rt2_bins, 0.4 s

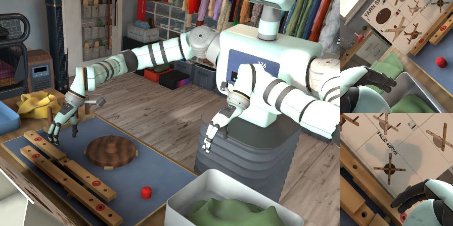R 617 -339 103, -2 0 -100, 100 3 -2, 52, tips 13 7 105, 18 72 105, 4 72 105. L 394 76 204, 0 0 -100, -100 1 0, 81, tips 13 10 103, 18 -89 104, 3 -90 105. Base. Camera 1075 446 678, -69 -56 -46, -66 74 9

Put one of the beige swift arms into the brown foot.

0 142 124 104 128 128 128 89 128 128 128 128 128 128 128 128 128 128 128 128 128 128 128 0 128 128 128 128 128 128 128 128 128 128 128 128
